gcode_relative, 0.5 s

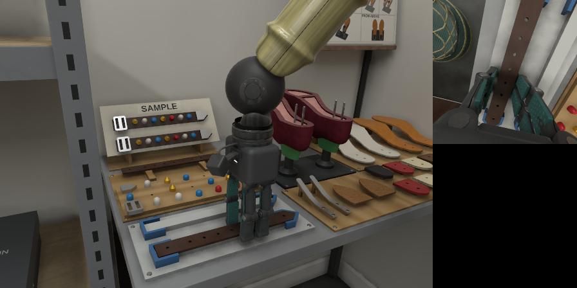R 668 -39 19, 0 0 -100, 100 -3 0, 38. Camera 291 218 325, 83 -43 -35, -45 -89 2

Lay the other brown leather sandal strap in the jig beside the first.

G91 G1 X31.1 Y1.9 Z27.3
